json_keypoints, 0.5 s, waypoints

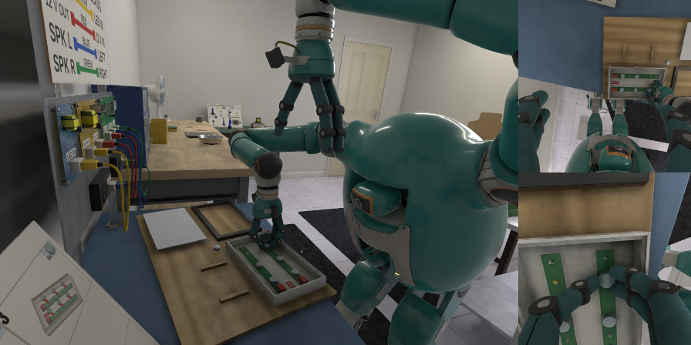R 354 -171 32, -6 0 -100, -100 -3 6, 11, tips 0 -14 146, 12 13 147, -12 15 147. L 437 44 381, 0 0 -100, 0 -100 0, 126, tips 0 75 145, 12 -74 147, -12 -74 147. Base. Camera 732 414 445, -48 -83 -28, -87 48 7
{"right": {"points": [361.0, -171.5, 151.9, 369.4, -171.0, 31.3, 338.5, -171.8, 33.1], "thumb": [0.0, -14.0, 145.7], "index": [11.5, 13.4, 146.8], "middle": [-11.5, 14.6, 146.7]}, "left": {"points": [437.3, 44.4, 501.3, 437.3, -28.7, 381.3, 437.3, 117.4, 381.3], "thumb": [0.0, 75.1, 145.4], "index": [11.5, -74.0, 146.6], "middle": [-11.5, -74.0, 146.6]}, "base": [0.0, 0.0, 0.000]}

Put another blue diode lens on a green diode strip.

{"right": {"points": [361.0, -171.4, 151.9, 373.6, -170.9, 31.0, 334.6, -171.9, 33.2], "thumb": [0.0, -18.9, 145.8], "index": [11.5, 17.2, 147.0], "middle": [-11.5, 18.2, 146.7]}, "left": {"points": [437.4, 44.5, 501.2, 437.4, -28.6, 381.2, 437.4, 117.5, 381.2]}}
